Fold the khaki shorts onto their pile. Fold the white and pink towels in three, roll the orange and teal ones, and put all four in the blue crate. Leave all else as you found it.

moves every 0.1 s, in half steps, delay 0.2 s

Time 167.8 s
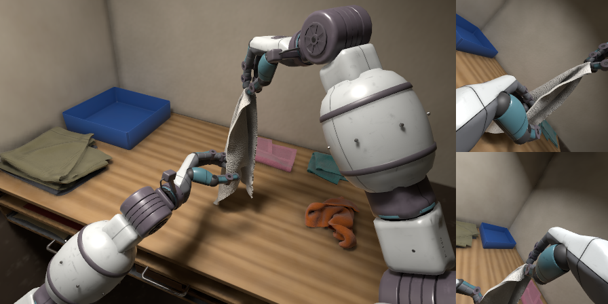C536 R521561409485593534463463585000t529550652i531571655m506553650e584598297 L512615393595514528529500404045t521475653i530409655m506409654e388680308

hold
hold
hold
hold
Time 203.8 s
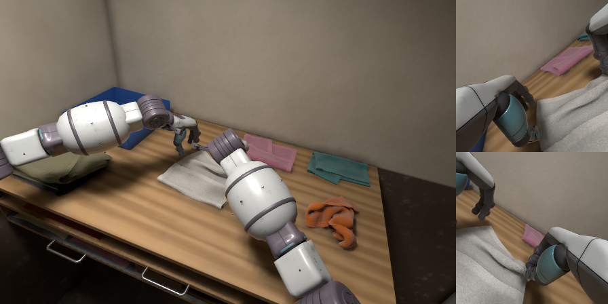C536 R520651439509598519540479589000t522545654i530563655m505560653e559631305 L476651468508599512447514417051t520479653i531407655m505406655e357614381

L520506518493514505500
L517506517493512505500
L516508516493512505500t501499501i500501500
L516512513495510503500i500501500
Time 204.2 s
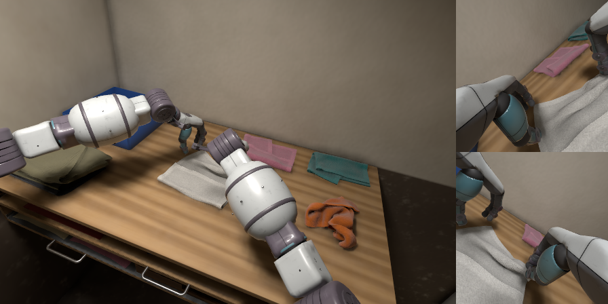C536 R520651439509598519540479589000t522545654i530563655m505560653e559631305 L480652471505600507438509422053t521479653i530405655m506406655e364610385

L515514514495510503500
L514516512495510503500
L511518512495508503500
L507520507
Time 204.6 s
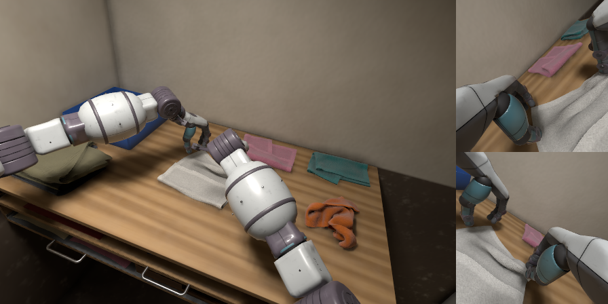C536 R520651439509598519540479589000t522545654i530563655m505560653e559631305 L483655474502600503432504427052t521479653i530406655m506406655e371608387

L503514505500502503500
L502506503
hold
L500502500500500500500
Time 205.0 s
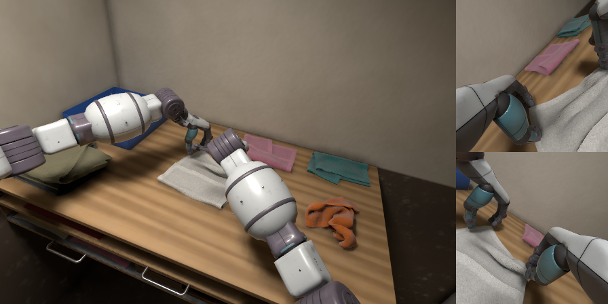C536 R520651439509598519540479589000t522545654i530563655m505560653e559631305 L485658476500600500429500430052t521478653i530406655m506406655e375608387

hold
hold
L500502500
L500506500
L500516500
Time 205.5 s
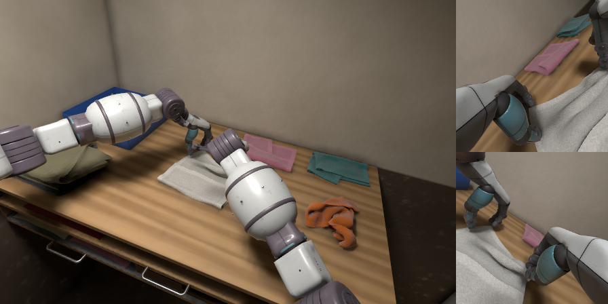C536 R520651439508598519540479589000t522545654i530563655m505560653e559631305 L485658476500600500429500430052t521478653i530406655m506406655e376608388

L500522500
L500526500
L500524500
L500518500
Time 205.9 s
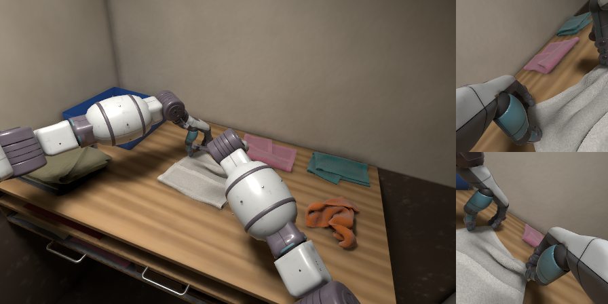C536 R520651439509598519540479589000t522545654i530563655m505560653e559631305 L485661476500600500429500430052t521478653i530406655m506406655e376610387

L500510500
hold
hold
hold
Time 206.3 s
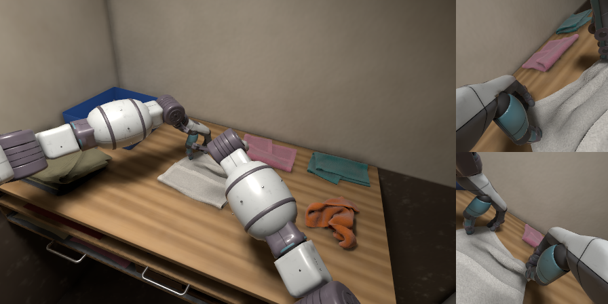C536 R520650439509598519540479589000t522545654i530563655m505560653e559631305 L485664476500600501429500430052t521479653i530406655m506406655e377611387

hold
L500506500497500502500t500498500i500501500m500502500
L499508498495500503500t500495500i500505500m500505500
hold
Lt500495500m500505500
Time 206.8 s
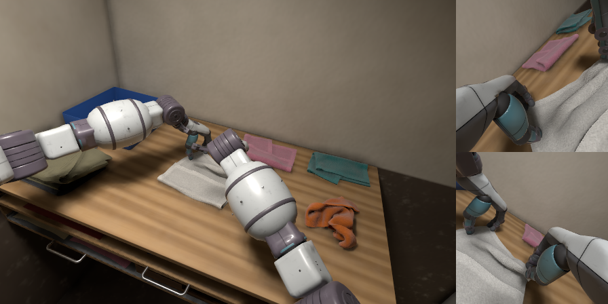C536 R520651439508598519540479589000t522545654i530563655m505560653e559631305 L485665476500600501429501430052t521478653i530406655m506406654e377611387

Lt500495500i500505500m500505500
Lt500495500i500505500m500505500
Lt500495500i500505500m500505500
Lt500495500i500505500m500505500
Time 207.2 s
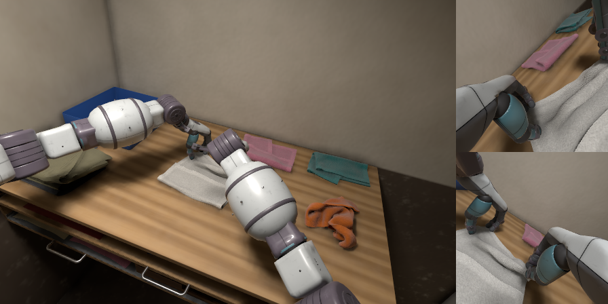C536 R520651439508598519540479589000t522545654i530563655m505559653e559631305 L485665476499600499429499430042t521473654i530410655m506412654e378611387

Lt500494499i500505500m500504500
Lt500494499i500505500m500504500
Lt500495500i500505500m500504500
Li500505500m500504500
